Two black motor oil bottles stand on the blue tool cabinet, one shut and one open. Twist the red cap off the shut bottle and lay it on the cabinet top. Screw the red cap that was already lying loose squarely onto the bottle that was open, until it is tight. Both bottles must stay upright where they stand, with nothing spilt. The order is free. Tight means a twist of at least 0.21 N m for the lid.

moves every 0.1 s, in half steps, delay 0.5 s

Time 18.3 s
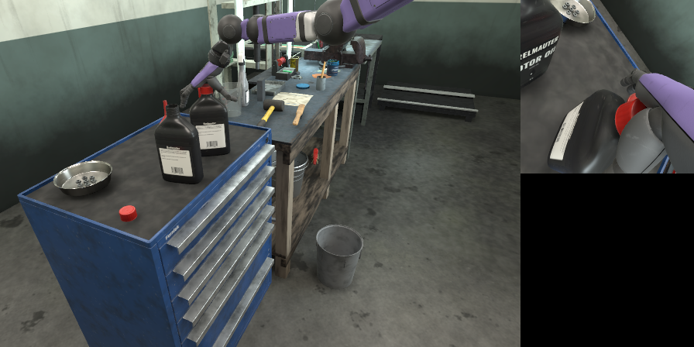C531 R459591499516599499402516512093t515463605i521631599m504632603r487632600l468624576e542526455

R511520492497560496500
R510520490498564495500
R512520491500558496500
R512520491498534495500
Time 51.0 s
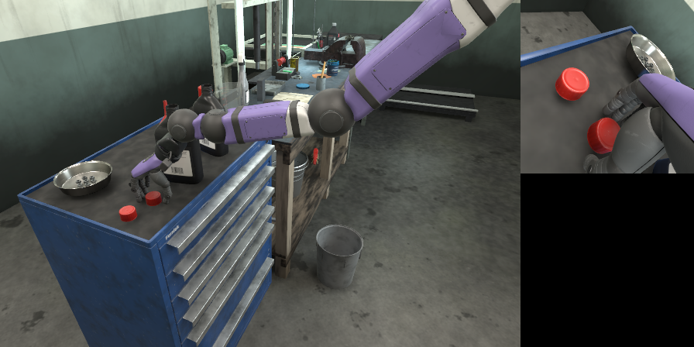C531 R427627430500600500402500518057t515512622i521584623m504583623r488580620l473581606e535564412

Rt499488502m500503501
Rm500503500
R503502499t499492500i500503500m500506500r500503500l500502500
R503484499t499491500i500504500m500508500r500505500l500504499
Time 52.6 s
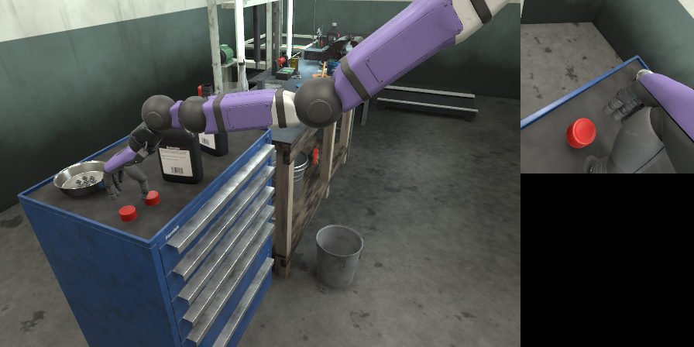C531 R417616417500600500401500510058t515511622i521584623m504585623r488585620l473586605e527556408

R499514497t501501500r500498500l500498501
R498528495t501505500i500497500m500498500r500497500l500497501
R498538495t500503500m500497500
R499538497t500504500m500498500r500497500l500498501
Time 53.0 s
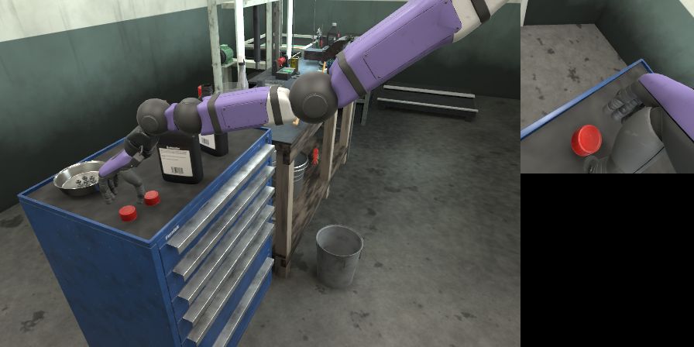C531 R416617416500600500400500509058t515511622i521584623m504584623r488585620l473586605e525554408

R500532500t500501500i500498500m500497500
R502522501t500502500i500498500m500499500
R501510503t500508499i500494500m500497500
Rt500500499i500499500m500499500
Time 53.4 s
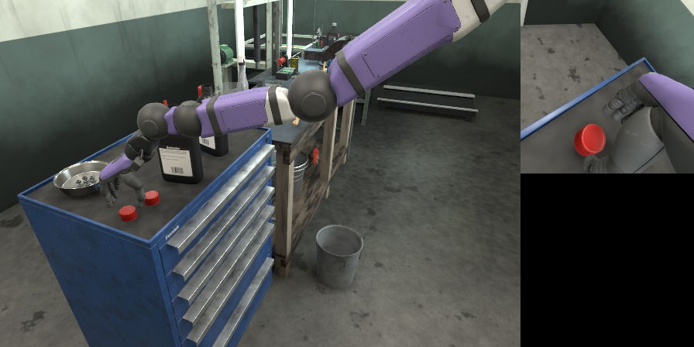C531 R416620415500600500400500509057t515512622i521583623m504584623r488583620l473584606e524553407

R500502500t500498500i500501500
Rt500499501i500496500m500496500r500496500l500496501
Rm500495500r500495500l500495501
Rt500503500m500495500r500495500l500495501
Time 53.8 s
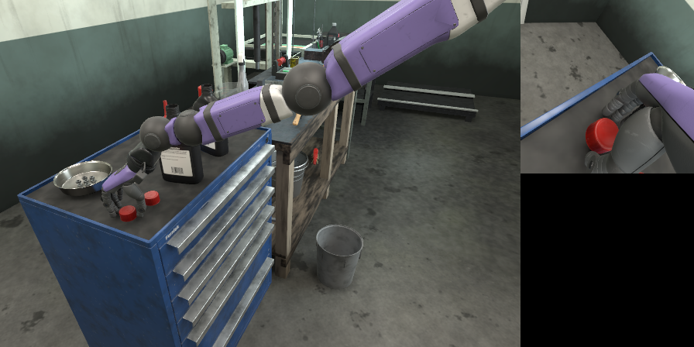C531 R416627415500600500400500509049t515516622i521580623m504581623r488581620l473582606e521549408

Rt500504500i500494500m500494500r500494500l500495501
Ri500494500m500495500r500494500l500495501
Rt500504500i500494500m500495500r500494500l500495500
Rt500500499i500499500m500494500r500494500l500496500
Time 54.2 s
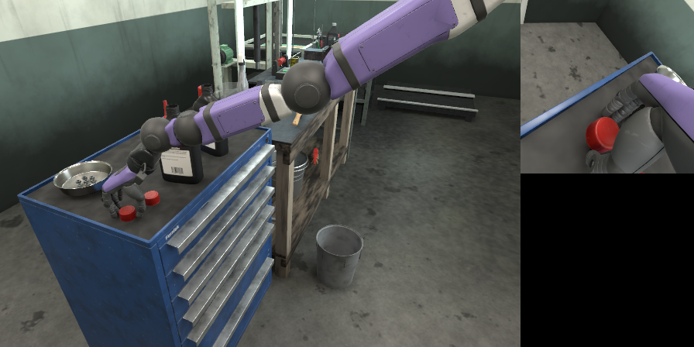C531 R415627415500600500400500509047t515516622i521578623m504579623r488580620l472581606e521549408

Rm500495500r500494500l500496500
Rm500494500r500494500l500494500
Rt500505500i500496500m500499500r500495500l500493500
Rt501511499i500493499m500499499l500495500
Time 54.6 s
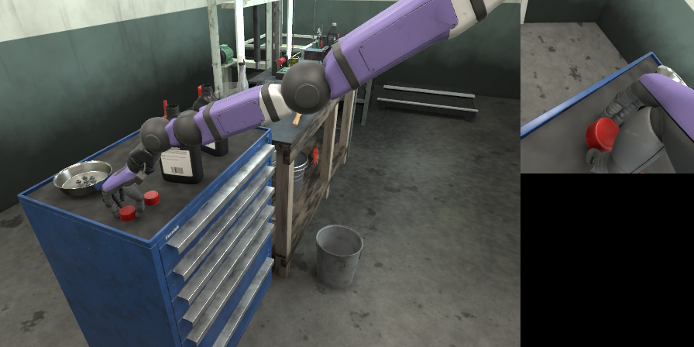C531 R415627415500600500400500509038t515519622i521570623m504573623r488572620l472575608e521549408

Rt501517497i500491498m500498498
Rt501518496i499490498m500496498
Ri499489498m500494499r500499500l500499500
hold
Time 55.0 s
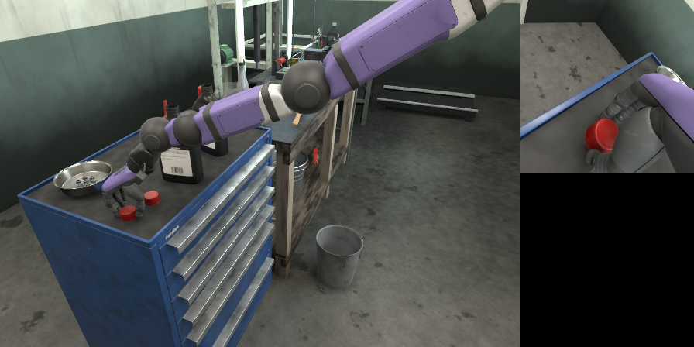C531 R415627415500600500400500509036t515518622i521570623m504568623r488565620l472569608e521549408

hold
Rm501494498
hold
R502494501e503494499
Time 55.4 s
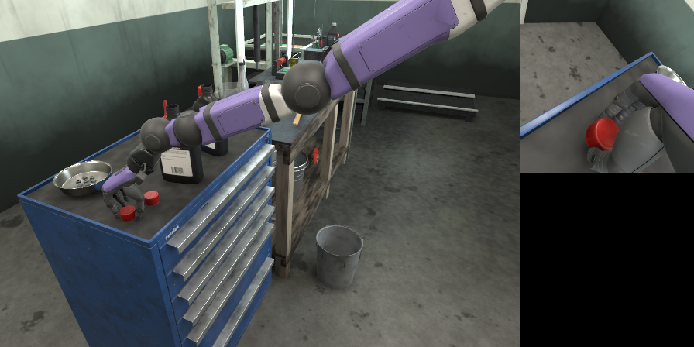C531 R415627415500600500400500509033t515520622i521568623m504568623r488562620l472564608e521549408

R502480501e503480499
R498462499e503468499
R498448499e505468498
R500448500e505466498
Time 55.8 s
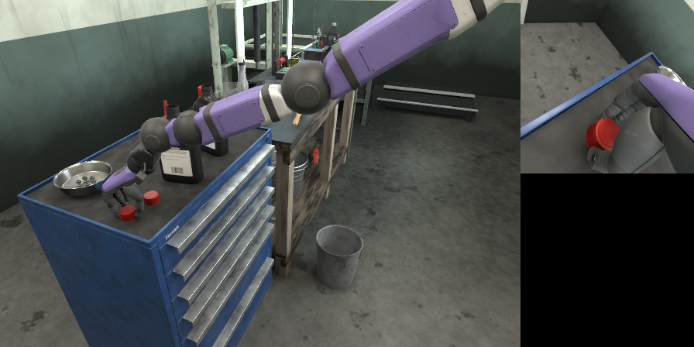C531 R415627415500600500400500509032t515521622i521568623m503568623r488561620l472563608e521549408

R500456500e503462499
R500460500e500462500
R500462500e500460500
R500462500e500460500
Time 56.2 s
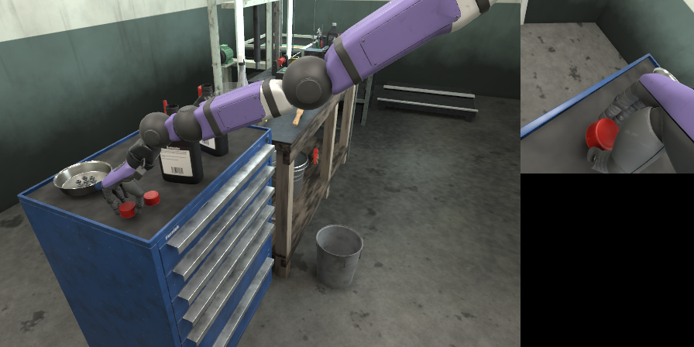C531 R415623415500600500400500509032t515521622i521567623m504568623r488561620l472563608e522546408

R500464500e500460500
R500462500e500460500
R500462500e500460500
R500464500e498456499
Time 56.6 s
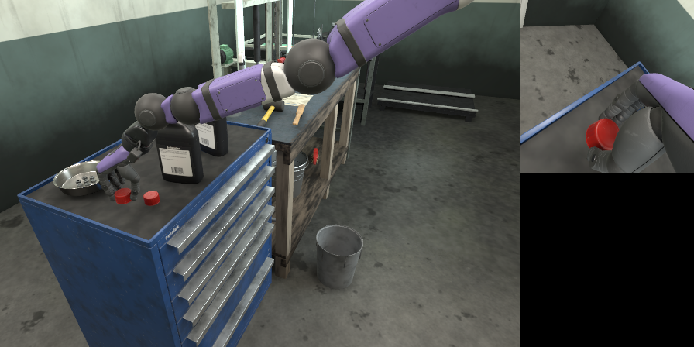C531 R416613415500600500400500509032t515520622i521568623m504568623r488561620l472563608e522538407

R500478500e493454501
Re494472499
hold
hold
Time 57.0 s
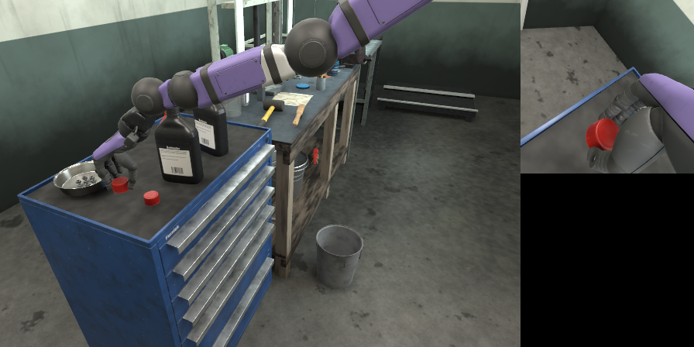C531 R416605415500600500400500509032t515520622i521568623m504568623r488561620l472563608e522530408

hold
hold
R509476521499492502500
R520450543497484501500
